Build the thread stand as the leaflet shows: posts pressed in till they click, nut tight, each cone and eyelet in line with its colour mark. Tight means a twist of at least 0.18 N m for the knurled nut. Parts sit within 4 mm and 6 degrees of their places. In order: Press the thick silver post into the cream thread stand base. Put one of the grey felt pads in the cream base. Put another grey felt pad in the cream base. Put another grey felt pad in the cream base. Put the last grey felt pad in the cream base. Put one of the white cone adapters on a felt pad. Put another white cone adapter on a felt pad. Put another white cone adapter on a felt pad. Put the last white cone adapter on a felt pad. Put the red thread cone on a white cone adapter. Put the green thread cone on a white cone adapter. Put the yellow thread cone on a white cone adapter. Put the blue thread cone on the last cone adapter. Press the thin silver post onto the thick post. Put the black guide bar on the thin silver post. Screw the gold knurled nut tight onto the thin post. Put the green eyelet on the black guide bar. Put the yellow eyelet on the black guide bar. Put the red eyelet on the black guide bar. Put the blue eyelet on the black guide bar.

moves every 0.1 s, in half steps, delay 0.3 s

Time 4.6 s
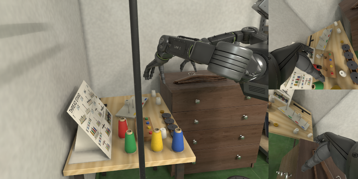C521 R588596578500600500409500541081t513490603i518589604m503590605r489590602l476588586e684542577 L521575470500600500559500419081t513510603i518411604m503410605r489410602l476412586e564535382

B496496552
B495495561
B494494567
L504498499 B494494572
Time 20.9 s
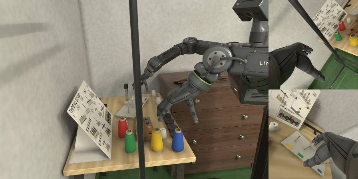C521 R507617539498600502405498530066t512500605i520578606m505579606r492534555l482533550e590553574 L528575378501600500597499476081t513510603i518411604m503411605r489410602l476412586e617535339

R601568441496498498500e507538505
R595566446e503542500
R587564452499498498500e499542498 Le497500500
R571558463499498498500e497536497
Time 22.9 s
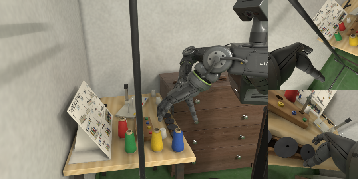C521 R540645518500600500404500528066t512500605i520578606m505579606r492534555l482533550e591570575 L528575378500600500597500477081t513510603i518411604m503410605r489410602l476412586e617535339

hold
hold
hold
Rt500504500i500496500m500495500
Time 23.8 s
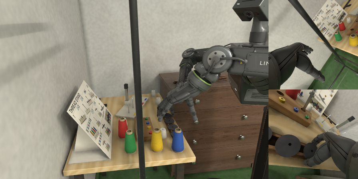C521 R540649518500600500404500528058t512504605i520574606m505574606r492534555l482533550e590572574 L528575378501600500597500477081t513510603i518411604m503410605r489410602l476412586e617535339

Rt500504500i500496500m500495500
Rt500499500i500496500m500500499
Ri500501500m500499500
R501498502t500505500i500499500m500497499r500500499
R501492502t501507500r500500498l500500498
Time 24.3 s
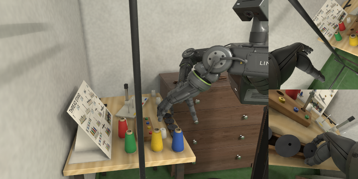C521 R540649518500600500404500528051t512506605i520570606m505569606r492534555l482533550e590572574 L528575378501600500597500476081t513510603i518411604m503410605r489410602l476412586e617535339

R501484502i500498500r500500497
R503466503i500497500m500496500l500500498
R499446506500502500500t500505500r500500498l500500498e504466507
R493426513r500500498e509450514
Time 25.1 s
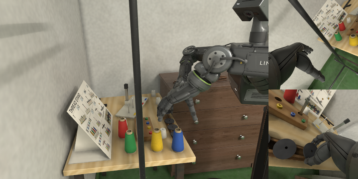C521 R539639519500600500404500529051t513506605i520569606m505569606r492533551l482533547e592564577 L528575378500600500597500477081t513510603i518411604m503411605r489410602l476412586e617536339

R442458594500506500500e535472521
R435476604500506500500e530482517
R432488610500508500500e519488510
R428494611501508502500e509494505
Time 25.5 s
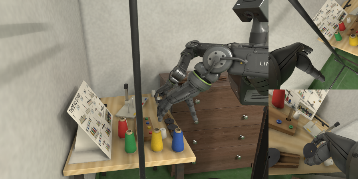C521 R531626531500600500406500533050t512506605i520569606m506568605r492534550l482534545e598557581 L528575378500600500597500476081t513510603i518411604m503411605r489410602l476412586e617536339

R425498608501508502500e495496497
R419500603501508502500
R415502595501508502500
R413506584501506502500
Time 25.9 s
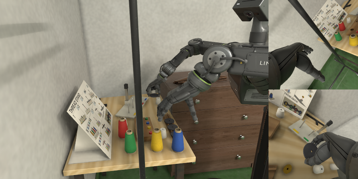C521 R519624550500600500407500537050t512506605i520569606m506568605r492534550l482534545e600556582 L528575378500600500597500477081t513510603i518411604m503410605r489410602l476412586e617536339

R417510573501506502500
R427514557
R443516541503504503500e455514467
R461514524
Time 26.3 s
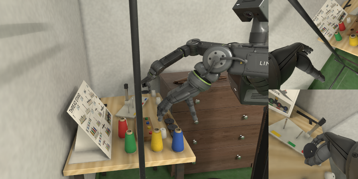C521 R505625564501600500408501540050t512506605i520569606m506568605r492534550l482534545e594557578 L528575378500600500597500477081t513510603i518411604m503410605r489410602l476412586e617536339

R477512513t501506500
R489508506
hold
hold
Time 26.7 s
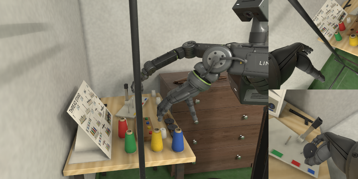C521 R496627571500600500409500542050t512506605i520569606m506568605r492534550l482534545e588559573 L528575378501600500597500477081t513510603i518411604m503410605r489410602l476412586e617535339

hold
hold
hold
hold
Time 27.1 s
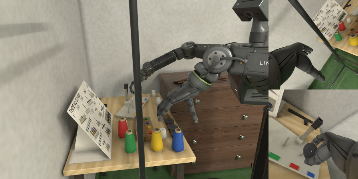C521 R495628571500600501409499542050t513506605i520569606m506568605r492534550l482534545e587560573 L528575378501600500597500477081t513510603i518411604m503410605r489410602l476412586e617535339

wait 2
R500500500496500501500
R497500500493500501500
R497504500
R499506498
R502512499498500501500
R503518500
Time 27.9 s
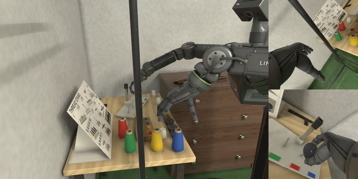C521 R494629571500600498409500542050t513506605i520569606m506568605r492534550l482534545e587561572 L528575378500600500597500476081t513510603i518411604m503410605r489410602l476412586e617535339

R503536500
R503554500
R502568499
R503574500
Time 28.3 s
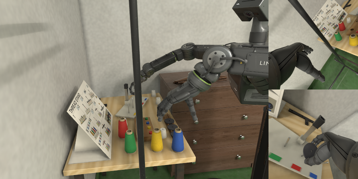C521 R494632571499600497409501542050t513506605i520569606m506568605r492534550l482534545e586563572 L528575378500600500597500476081t513510603i518411604m503410605r489410602l476412586e617535339

R503566500
R503548500
R503528500
hold
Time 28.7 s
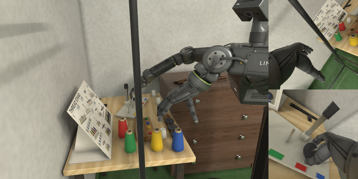C521 R494644571499600497409501542050t513506605i520569606m506568605r492534550l482534545e585569569 L528575378501600500597500476081t513510603i518411604m503411605r489410602l476412586e617535339

hold
hold
hold
Rt500503500i500499500m500499500
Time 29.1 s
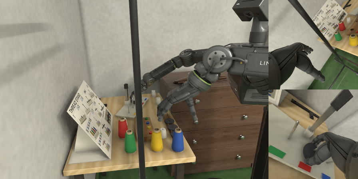C521 R494647571499600497409500542050t513506605i520569606m506568605r492534550l482534545e584571568 L528575378500600500597500477081t513510603i518411604m503410605r489410602l476412586e617535339

Rt500501500i500501500m500500501
Rt500499500m500501500
Rt500498500i500502500m500502500
Rt500498500i500503500m500503500
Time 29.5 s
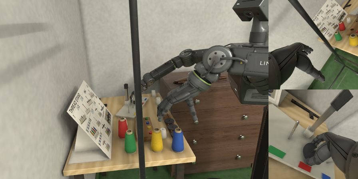C521 R494647571499600497409500542051t513505605i520569606m506568605r492534550l482534545e584572568 L528575378500600500597500477081t513510603i518411604m503410605r489410602l476412586e617535339

Rt500497500i500504500m500504500
R503494500t500494500i500509500m500511501r500500502l500500501
R503484500t500497500i500509499m500512500r500499502e496486501
R503466500i500506499m500511500r500499503l501498503
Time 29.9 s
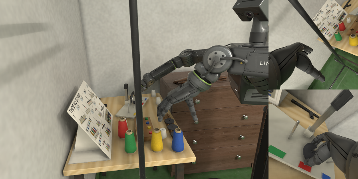C521 R494647571499600497409500542056t513503605i520572606m505570605r492534550l482534545e584572568 L528575378500600500597500476081t513510603i518411604m503410605r489410602l476412586e617535339

R506446501i500501500m500502500
R515426496500498500500i500499500m500498500r500500502l500499503
R526414491500496500500r500500502l500500502
R544414482500492500500i500499500
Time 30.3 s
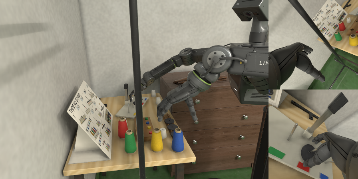C521 R494643571499600497409500542069t513500605i520580605m506582605r492533553l482533547e585568570 L527575378501600500597499477081t513510603i518411604m503410605r489410602l476412586e617535339

R561422471500492500500l500500501
R577444455500490500500e560460542
R587466442500490500500e559470537
R590492427500488497500
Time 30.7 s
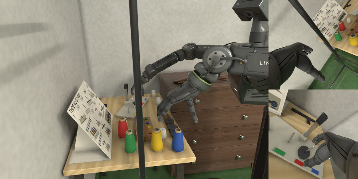C521 R500629568499600498408500539067t513500605i520579605m505579605r492533555l482533549e592560577 L528575378501600500597500476081t513510603i518411604m503410605r489410602l476412586e617535339

R588508415500488497500
R581520403500488497500
R573526397499490498500
R564528388499490498500
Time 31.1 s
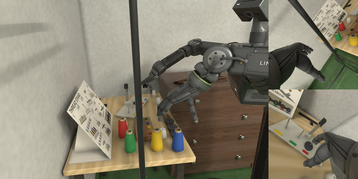C521 R516626555499600499405499533067t513500605i520579605m505579605r492533555l482533550e601557582 L528575378501600500597500476081t513510603i518411604m503410605r489410602l476412586e617536339

R556528385500490500500e468512483
R550528381500488500500
R548528381500488500500
R549528383499488498500
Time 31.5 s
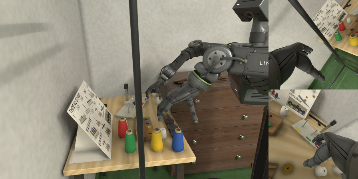C521 R526630538499600499404499528067t513500605i520579605m505579605r492533555l482533550e600560582 L528575378501600500597500477081t513510603i518411604m503411605r489410602l476412586e617536339

R549530386500490497500
R548532394500490500500e442532452
R545534404500490500500
R539532422500492500500
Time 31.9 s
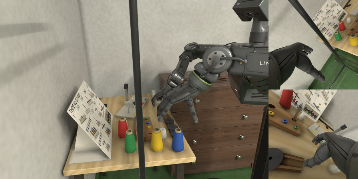C521 R534635518499600500402500521067t513500605i520579605m505579605r492533555l482533550e591564576 L528575378501600500597499477081t513510603i518411604m503410605r489410602l476412586e617535339

R532528441
R524522463
R516516479500498500500
hold
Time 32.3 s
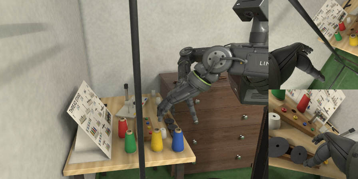C521 R541641502500600500401499517067t513500605i520579605m505579605r492533555l482533550e583570568 L528575378501600500597500477081t513510603i518411604m503410605r489410602l476412586e617536339

hold
hold
hold
hold
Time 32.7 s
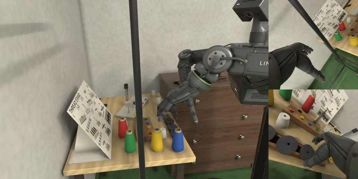C521 R542643501500600500401500516067t513500605i520579605m505579605r492533555l482533550e582572566 L528575378501600500597500477081t513510603i518411604m503410605r489410602l476412586e617536339

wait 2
R500510500
R500522500
R500530500
R501530502
R501520502
hold
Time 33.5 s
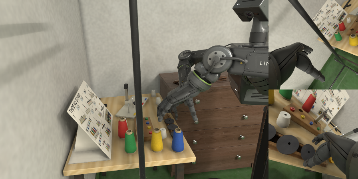C521 R542646500500600500401500516067t513500605i520579605m505579605r492533555l482533550e582574565 L528575378501600500597500477081t513510603i518411604m503411605r489410602l476412586e617536339

hold
hold
Rt500502500i500497500m500497500
Rt500505500i500495500m500495500
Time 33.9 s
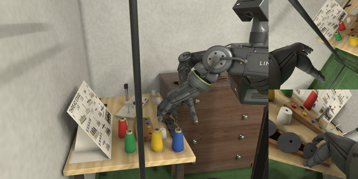C521 R542649500500600500401500516067t513500605i520579605m505579605r492533555l482533550e582576565 L528575378501600500597500476081t513510603i518411604m503411605r489410602l476412586e617536339

Ri500495500m500495500
Rt500505500i500495500m500495500
Rt500504500i500495500m500495500
Rt500504500i500495500m500495500
Rt500504500i500495500m500495500
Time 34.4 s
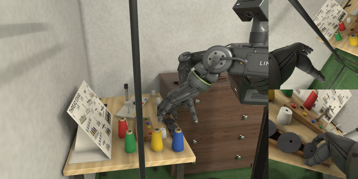C521 R542649500500600500401500516056t513505605i520573605m505574605r492533555l482533550e582576565 L528575378501600500597500476081t513510603i518411604m503410605r489410602l476412586e617536339

R501498502t500499500i499500500m500495500
R501492502t500502500i500499500m500499500e497490500
R498486504t500507500i500497500m500499500r500501499l500500499e497482503
R490474510t500508500i500497500r500500498l501500498
R481464521m500498500r500500497
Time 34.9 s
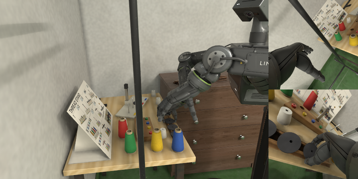C521 R542649500500600500401500516052t513505605i520570605m505568605r492533555l482533550e582575565 L528575378501600500597500476081t513510603i518411604m503411605r489410602l476412586e617536339

R465454536500502500500i499496500l501500498
R452450549r500500498l500500498
R437448565500504500500
R426450573500506500500e520458525
